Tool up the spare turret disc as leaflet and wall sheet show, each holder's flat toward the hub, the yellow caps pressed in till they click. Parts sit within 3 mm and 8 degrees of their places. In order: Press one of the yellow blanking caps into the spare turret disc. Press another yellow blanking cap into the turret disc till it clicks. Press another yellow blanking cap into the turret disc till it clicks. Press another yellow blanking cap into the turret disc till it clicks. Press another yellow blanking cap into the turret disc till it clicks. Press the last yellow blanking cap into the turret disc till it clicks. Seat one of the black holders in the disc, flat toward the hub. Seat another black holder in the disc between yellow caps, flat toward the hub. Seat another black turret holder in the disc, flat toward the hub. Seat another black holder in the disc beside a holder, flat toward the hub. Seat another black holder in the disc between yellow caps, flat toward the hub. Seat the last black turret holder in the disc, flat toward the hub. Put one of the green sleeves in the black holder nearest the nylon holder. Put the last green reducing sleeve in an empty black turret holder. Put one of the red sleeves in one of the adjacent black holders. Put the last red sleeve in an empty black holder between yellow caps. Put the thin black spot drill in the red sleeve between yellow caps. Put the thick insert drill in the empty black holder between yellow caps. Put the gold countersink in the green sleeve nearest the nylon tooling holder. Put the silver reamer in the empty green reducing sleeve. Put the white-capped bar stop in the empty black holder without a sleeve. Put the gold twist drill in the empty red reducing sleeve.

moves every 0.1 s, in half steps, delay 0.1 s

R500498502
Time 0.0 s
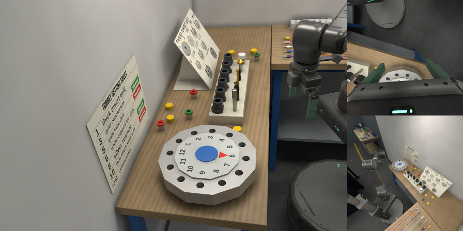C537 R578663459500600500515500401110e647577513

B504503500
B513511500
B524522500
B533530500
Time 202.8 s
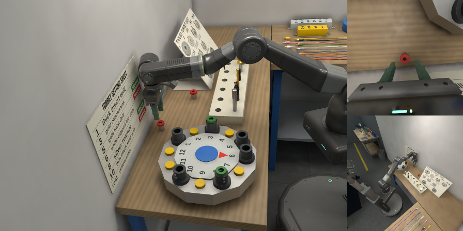C537 R457707524500600499476499403052e546631507

R502506500
hold
hold
hold
hold
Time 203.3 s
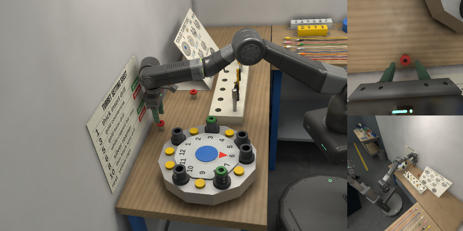C537 R457709524500600500476500403052e546631507

R502498498
R503498495
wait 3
R502514502
R500530502
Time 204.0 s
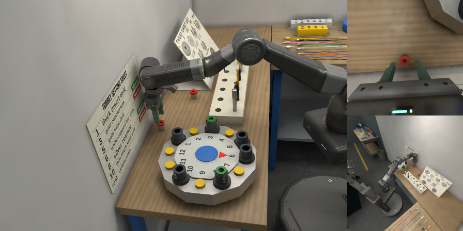C537 R457709524500600500476500403052e546631507

R500534502502498500500
R502528500502498500466
R503518497500500500500
R504506499
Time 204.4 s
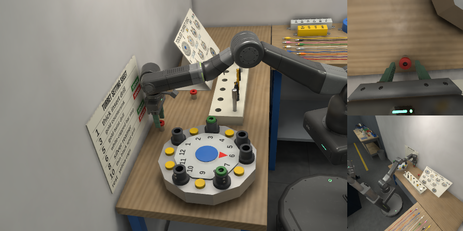C537 R457717524500600500477500403052e545634506

hold
R502498500
hold
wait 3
R502490500
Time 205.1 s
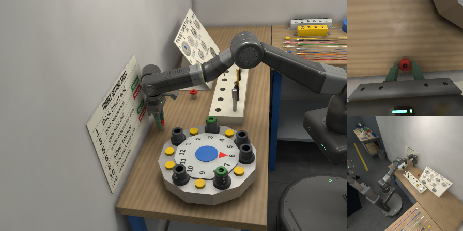C537 R457717524500600500477500403033e545634507

R504480499
R509456494498500500500
R518434488
R534422478496500501500
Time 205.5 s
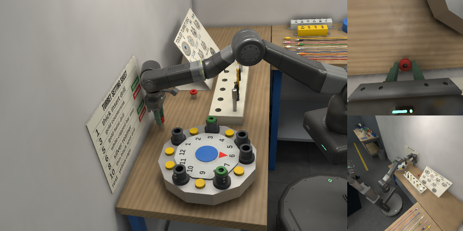C537 R459707522500600499477499403033e548628506

R550420466496500501500
R562426457496500501500
R569436451494500501500
R574446448494500501500
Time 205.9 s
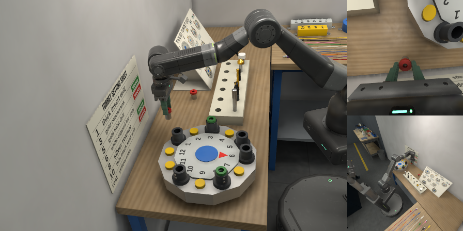C537 R471693514498600496477495403033e561610503

R578450447494500499500
R580456447494500499500
R582460444
R584462444496500501500
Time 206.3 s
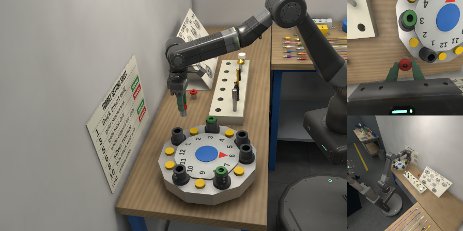C537 R488684502498600492477492403033e577595499

R584466444494500501500
R584468444494500499500
R583470442494500499500
R583474442494500501500
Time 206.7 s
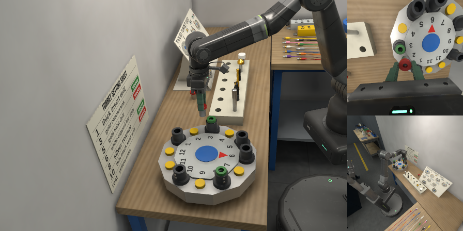C537 R506677489497599488477487404033e595585497

R585478443494500501500
R587486443494500501500
R584496444494500501500
R575516450
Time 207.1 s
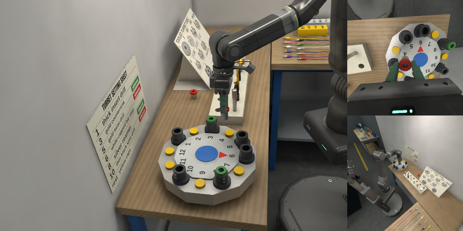C537 R525675477495599484477483404033e612579496

R562534459496500499500
R539540475
R518536490
R505522497
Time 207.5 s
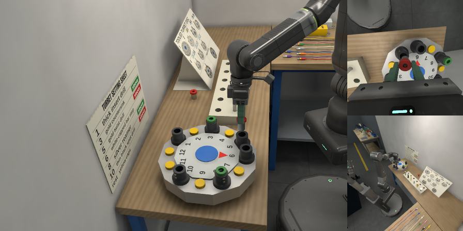C537 R534684470496598482477481405033e615578495

R502506500
hold
hold
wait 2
R501498504
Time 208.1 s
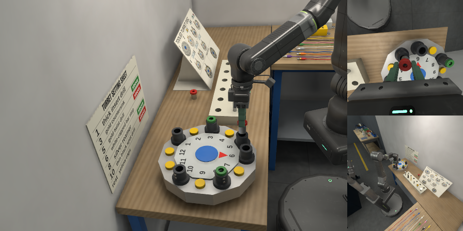C537 R534684470496598482477481405033e615578495

R501500504
hold
hold
hold
R500506500
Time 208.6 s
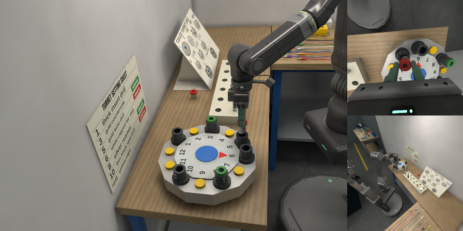C537 R534684470496598482477481405033e615578495

R500514500500500502500
R502512502
R503504505
R502500508
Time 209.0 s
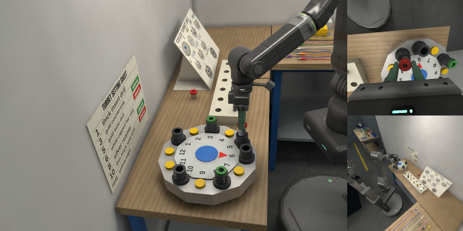C537 R534687471495598482477482404033e614578494

R503500505
R503502503
R503504503504500499500
R502504502510500498500
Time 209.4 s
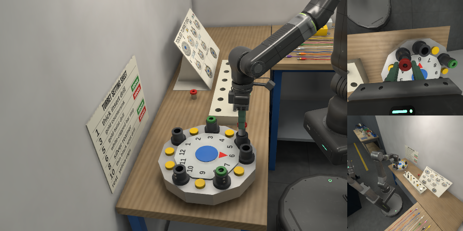C537 R534687471495598483477482404033e613578494

R502504500514500497500
R502504498516500496500
R501502496518500496500
R501502496517500494500
